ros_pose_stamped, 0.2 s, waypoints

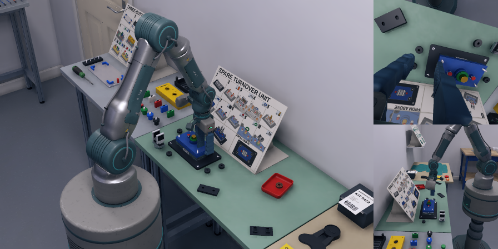R 465 -11 961, 1 3 -100, 28 96 3, 47. Base. Camera -745 -1081 2218, 59 56 -58, 68 -74 -2
pose: {position: {x: 0.4650, y: -0.0110, z: 0.9606}, orientation: {x: 0.139, y: 0.990, z: 0.016, w: 0.002}}
gripper: {position: 0.0472}
base: {forward: 0.0000, left: 0.0000, turn_left: 0.000}

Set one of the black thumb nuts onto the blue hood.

pose: {position: {x: 0.4492, y: -0.0306, z: 0.9394}, orientation: {x: -0.083, y: 0.997, z: 0.010, w: -0.005}}
base: {forward: -0.0001, left: -0.0001, turn_left: 0.000}
